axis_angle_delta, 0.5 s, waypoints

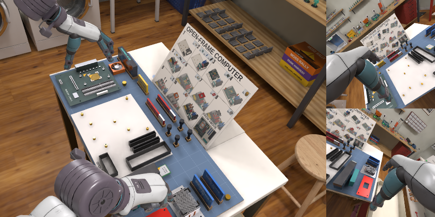R 630 -473 229, 1 0 -100, 100 -2 1, 85, tips 21 -14 152, 22 129 153, 9 55 93. L 644 47 273, 0 0 -100, -100 0 0, 119, tips 22 14 152, 30 -130 154, 6 -130 154. Camera 501 -738 926, 33 58 -75, 91 -41 8

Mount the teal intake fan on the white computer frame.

right position: 0.4 0.9 0.1; rotation: 0.09 0.17 0.98 1.0; gripper: 8.6; thumb: 0.0 0.0 0.0; index: 0.1 0.0 0.0; middle: 0.0 0.0 0.0
left position: 0.0 0.0 0.1; rotation: -0.54 -0.64 -0.54 0.1
